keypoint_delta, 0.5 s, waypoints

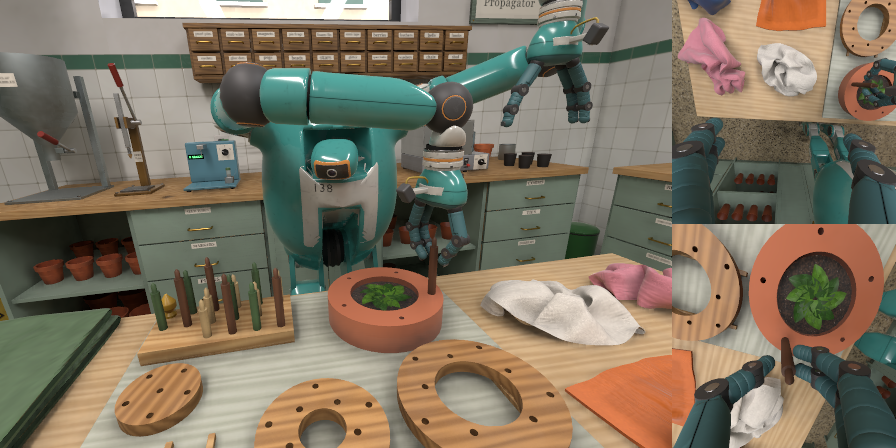R 162 219 506, -1 100 3, -51 -3 86, 19, tips 0 -18 145, 12 18 146, -12 18 146. L 380 3 611, 0 100 0, -98 0 -19, 126, tips 0 75 145, 12 -74 147, -12 -74 147. Base. Camera 1160, -1 30 95, 100 4 0

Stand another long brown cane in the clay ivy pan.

R433454489503501496498501504t500500500i500500500m500500501 L500500500 B500500500
